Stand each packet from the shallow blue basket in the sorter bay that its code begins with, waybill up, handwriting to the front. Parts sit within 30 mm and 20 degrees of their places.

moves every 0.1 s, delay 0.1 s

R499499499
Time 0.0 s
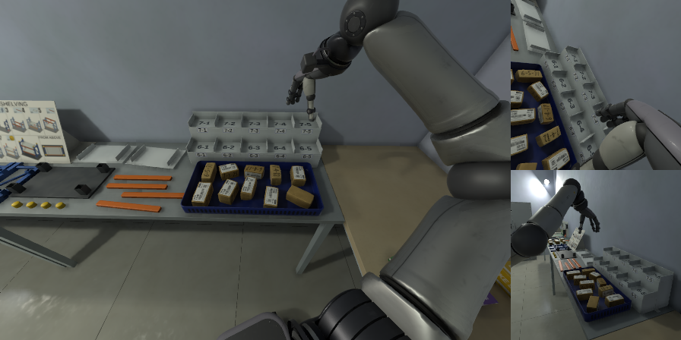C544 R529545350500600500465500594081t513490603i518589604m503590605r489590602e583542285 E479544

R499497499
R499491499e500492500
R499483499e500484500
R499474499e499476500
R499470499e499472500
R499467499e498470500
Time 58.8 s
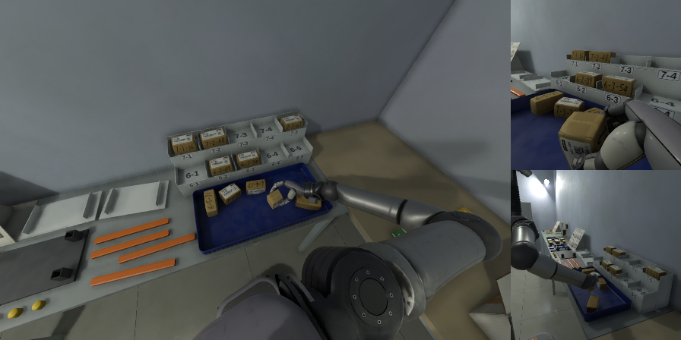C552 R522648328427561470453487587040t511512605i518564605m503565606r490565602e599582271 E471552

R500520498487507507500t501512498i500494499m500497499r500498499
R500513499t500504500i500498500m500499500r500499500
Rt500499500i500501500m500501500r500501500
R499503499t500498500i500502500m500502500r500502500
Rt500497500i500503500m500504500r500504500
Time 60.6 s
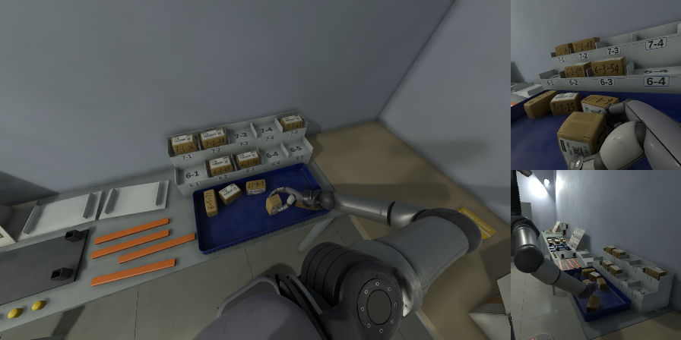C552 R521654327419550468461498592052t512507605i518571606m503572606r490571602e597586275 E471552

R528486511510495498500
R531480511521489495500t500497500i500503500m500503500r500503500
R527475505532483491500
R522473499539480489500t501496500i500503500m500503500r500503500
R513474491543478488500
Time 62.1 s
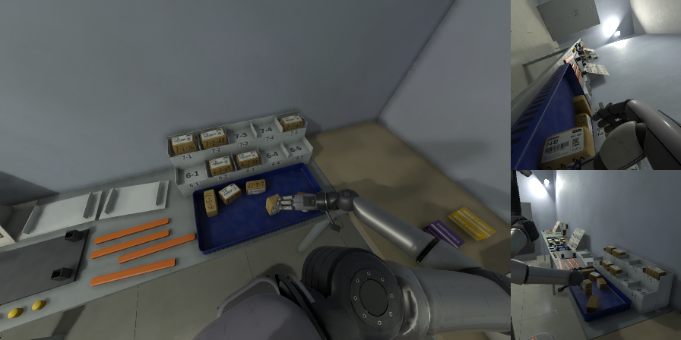C552 R530644316456583534410459483065t513500605i518577606m503578606r490578602e600589247 E471552

R492529481540479489500
R494523487529484492500
R496514493
hold
hold
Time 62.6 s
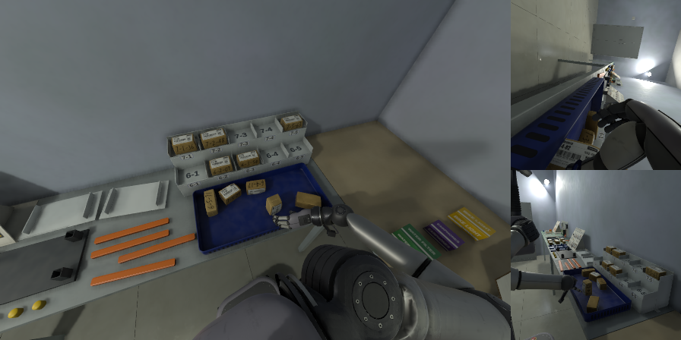C552 R528653311454568557415485450065t513500605i518577606m503578606r490578602e597595240 E471552

hold
hold
R491506516500501500500
R483512531500502500500e498516534
R480514539
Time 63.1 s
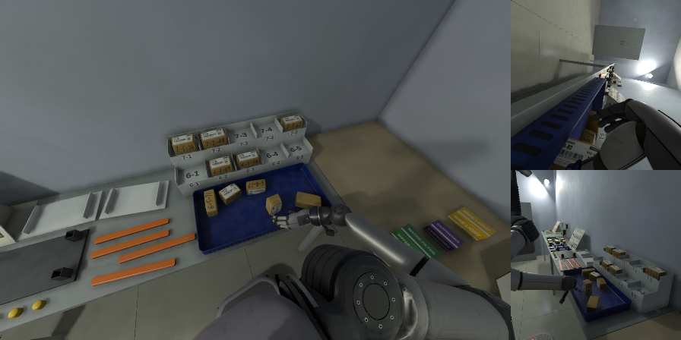C552 R527654313454568558415485450065t513500605i518577606m503578606r490578602e597595241 E471552

R482512535
R488508524
R492504513
hold
hold
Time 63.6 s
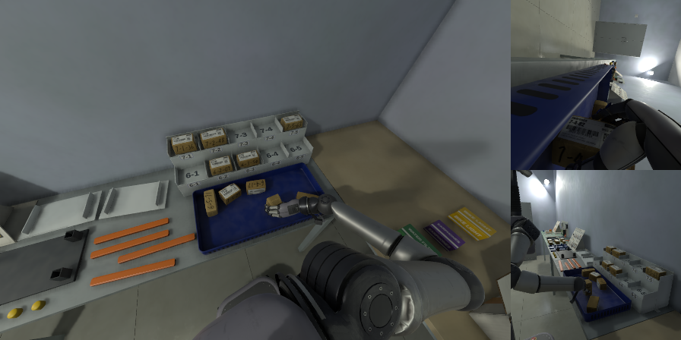C552 R521658324455568558414485451065t513500605i518577606m503578606r490578602e596600254 E471552

hold
Rt500503500i500497500m500496500r500496500
Rt500511500i500489500m500489500r500489500
Rm500488500r500488500
Rt500510500i500489500m500488500r500489500
Rt500499500i500498500m500499500r500500499
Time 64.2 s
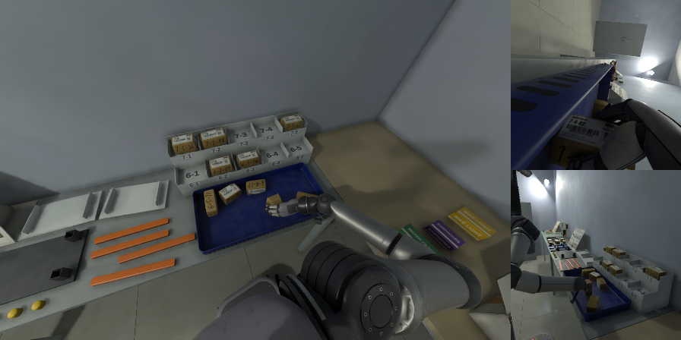C552 R521658324455568558414485451050t513507605i518569606m503570606r489570602e596600255 E471552

Rt500505500m500500499r500500499
Rt500513499i499498499m501500498r500499500
Rt501516499i499495499m501497499r500499500
R499498500
R499492500t501515498i500492499m500494499r500498500
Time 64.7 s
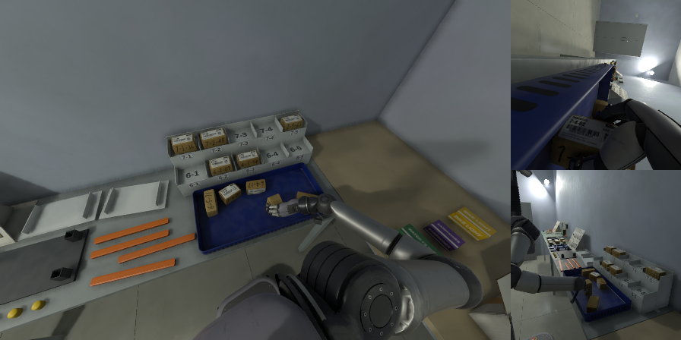C552 R521658324455568558414485451048t513508605i517568605m503569605r489570602e596600255 E471552

R499483500i500491499m500493499
R499474500t500514498
R499470500m500494499
R499477499
R499486499
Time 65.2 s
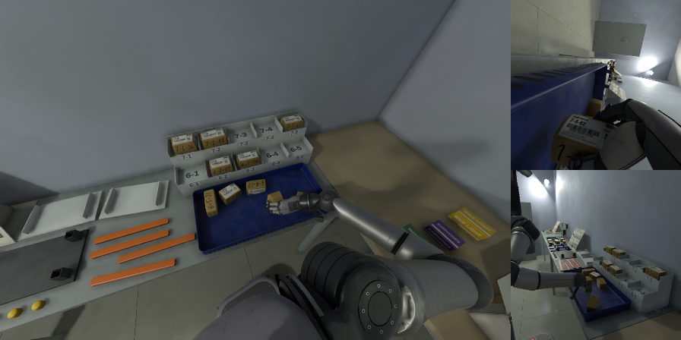C552 R521651324455568558414485451047t513508604i518567605m503568605r489569602e598597254 E471552

hold
hold
Rt499515499i500493500r501498500
hold
R498498503499501500500
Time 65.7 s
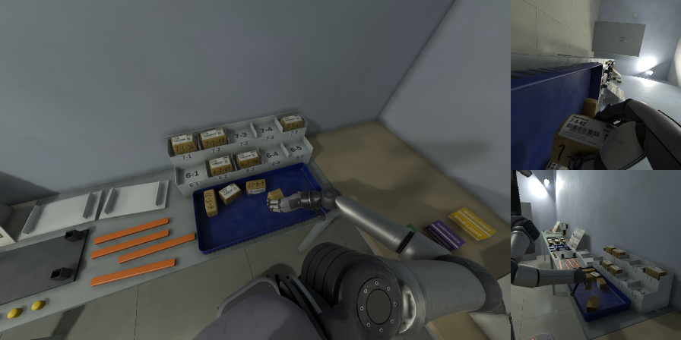C552 R521648324455568558414485451047t513508604i518567605m503568605r489569602e598595254 E471552

R497487519493504500500
R495475537485509500500
R494464554474517501500
R492459563466524502500
R491458565461530504500
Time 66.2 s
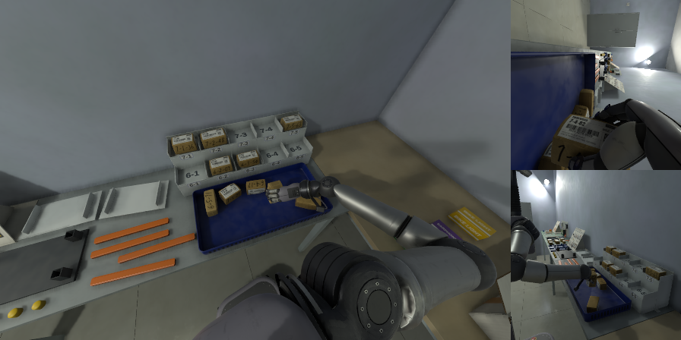C552 R521642333460575552410479461047t513508605i518567606m503568605r490569602e599591264 E471552

R491459563460534507500
R492462559460537509500
R493465556461539511500
R494468554463541513500
R495471553464542515500
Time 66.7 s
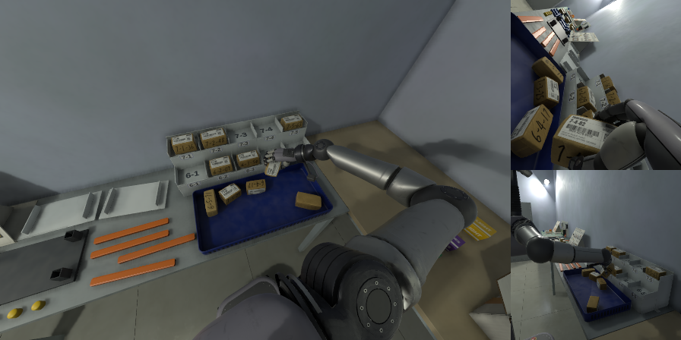C552 R519628357468593521409464520047t513508605i518567606m503568605r490569602e594577285 E471552

R496473552466542517500
R497474553468543519500
R496474557470544520500
R496475561473543520500
R495478567480535517500
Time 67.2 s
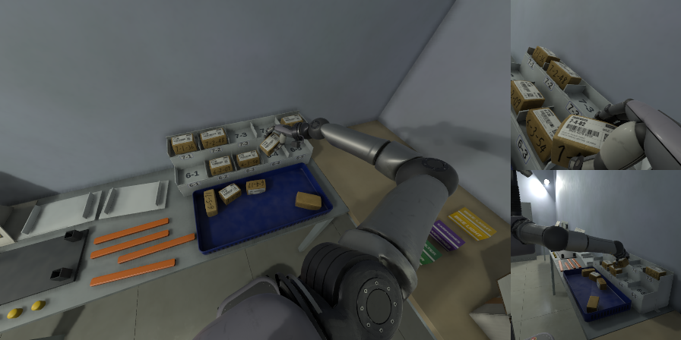C552 R518617378452588500447471580047t513508605i518567606m503568605r490569602e586569297 E471552

R495485570487525512500
R493498563493515507500
R493511550
R493523533
R496528519
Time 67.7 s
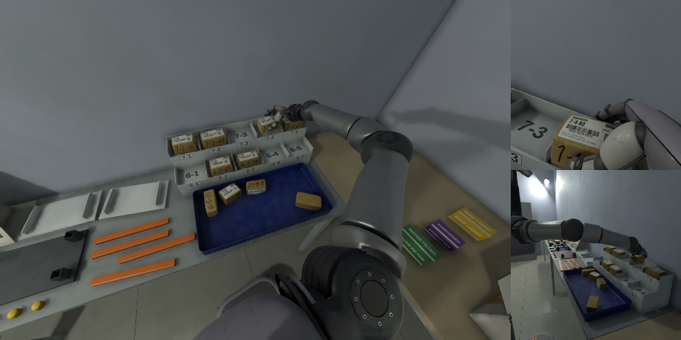C552 R516612403439579502482483597047t513508605i518567606m503568605r490569602e569565311 E471552

R498526509
R499521504t499512499i500495499m500497500
R499513501t500504500i500498500m500499500r500499500
R499507500t500499500i500501500m500501500r500501500
Rt500498500i500502500m500502500r500502500
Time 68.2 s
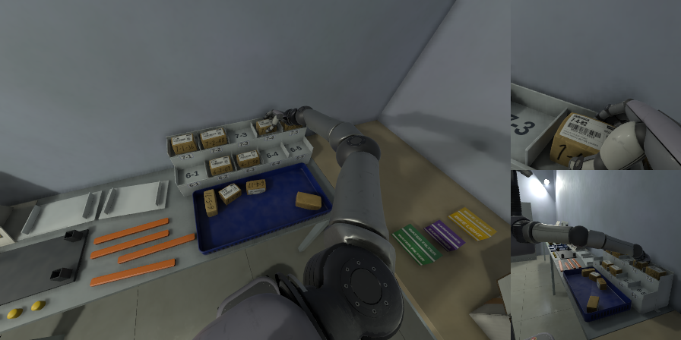C552 R515622409438578503483483597048t513507605i518568605m503568606r490569602e561572315 E471552

Rt499497500i500503500m500503500r500504500
Rt499496500i500504500m500504500r500505500
Ri500505500m500505500
Rt500499500r500503500
Rt500501500
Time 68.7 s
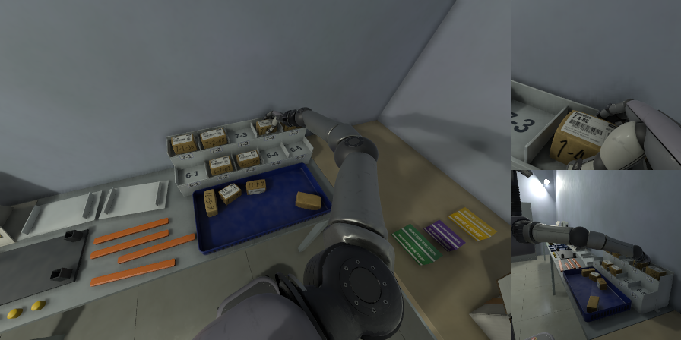C552 R515623409438579503482483597058t513503605i518573606m503573605r490574602e561573316 E471552

hold
hold
R500498498
Rm500502500
hold
Rm500501500
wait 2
R499485498
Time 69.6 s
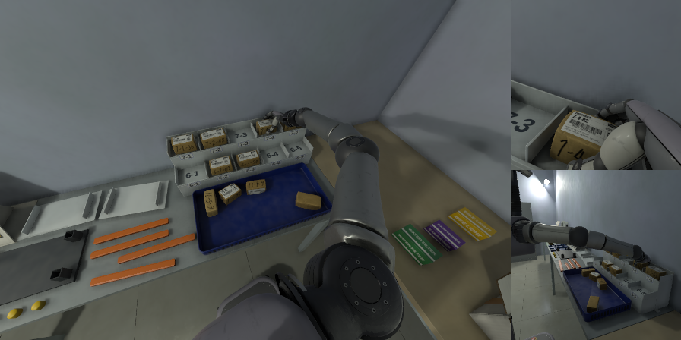C552 R515623409438579503483483597059t513503605i518575605m503575605r490575602e561573315 E471552

R499471497500498499500
R496460493500490496500
R493458487500480492500
R485465478501467487500
R478475470502458483500
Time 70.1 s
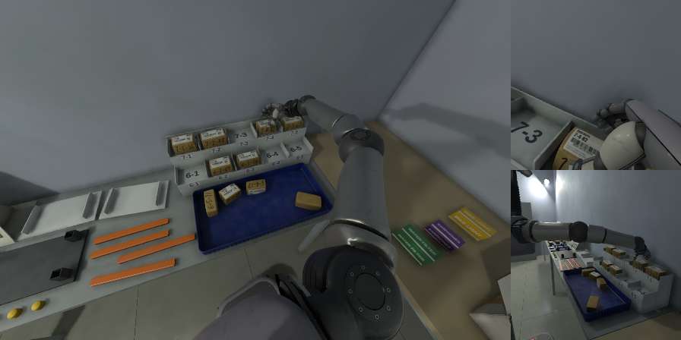C552 R513611407442582495469484594059t513503605i518575605m503575605r490575602e561568315 E471552

R473486464504453482500
R471494462507451481500
R472501461510450482500m500499500
R473504462512450483500
R474506463513450484500
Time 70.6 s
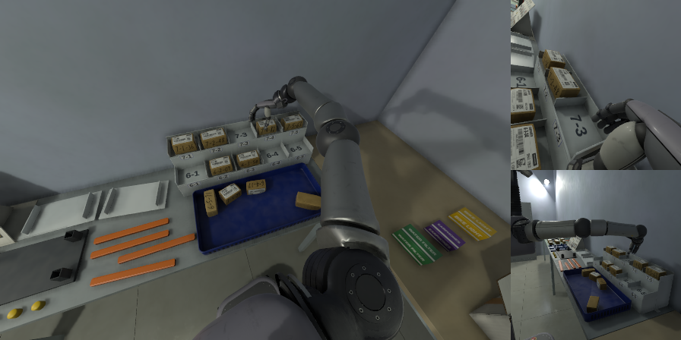C552 R504608393476594476416493554059t513504605i518575605m503575605r490575602e548565319 E471552

R475507465513449485500
R476508467512449485500
R478509468511448486500
R479509469509448487500
R480509470507448488500
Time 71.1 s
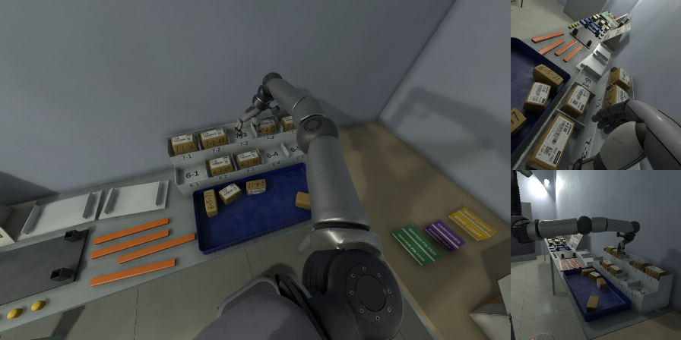C552 R496612380511599488401509487059t513504605i518575605m503575605r490575602e536563321 E471552

R481509471505447488500
R481510471503447488500
R482510472501447488500
R482510472499447489500
R482511472498447489500e473501494
